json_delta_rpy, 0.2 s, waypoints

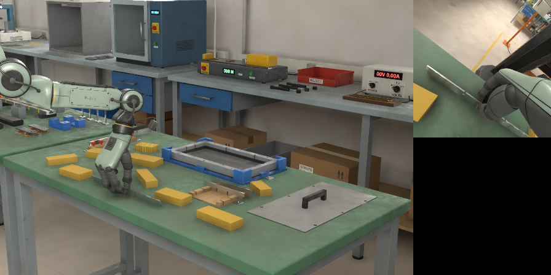R 592 -159 20, 29 6 -95, -94 -18 -30, 0, tips 19 47 148, 30 65 149, 8 65 150, -13 48 75. Base. Camera -167 -1690 624, 55 79 -26, 82 -57 0

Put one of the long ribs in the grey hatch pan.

{"arm": {"position": {"x": 0.0, "y": 0.0, "z": 10.0}, "rotation": {"roll": 0.1, "pitch": -0.1, "yaw": 0.1}, "thumb": {"thumb_x": 2.1, "thumb_y": 18.4, "thumb_z": -6.8}, "index": {"index_x": -1.5, "index_y": -7.1, "index_z": -2.8}, "middle": {"middle_x": -0.8, "middle_y": -9.7, "middle_z": -4.9}, "ring": {"ring_x": 0.0, "ring_y": 0.0, "ring_z": -3.0}}, "base": {"forward": 0.0, "left": 0.0, "turn_left": 0.1}}
